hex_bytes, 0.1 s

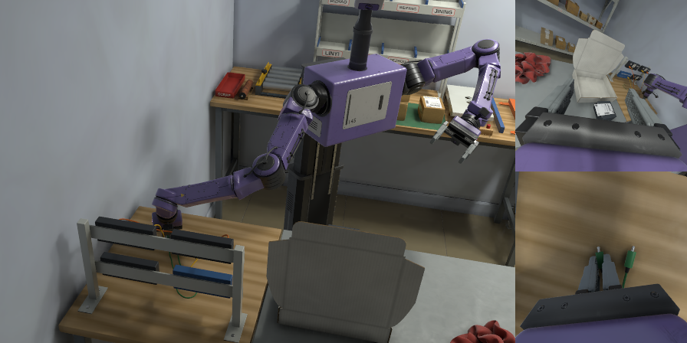R -256 1205 1468, -7 95 30, 97 0 22, 12. L 634 825 1483, -63 25 -73, -77 -32 55, 94. Base. Camera 1222, 2 53 85, 100 -4 0

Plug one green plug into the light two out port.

7FC8007C482E7E5773FFF800800800800800800000800800800
